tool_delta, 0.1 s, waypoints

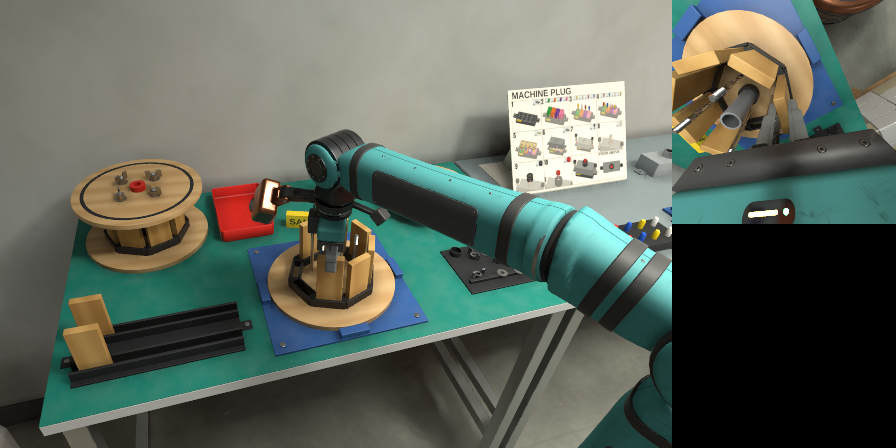R 19 595 675, 0 100 0, -8 0 -100, 13. Camera 728, 3 60 80, 100 -5 0

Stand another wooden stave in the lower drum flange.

R499500513500500500487
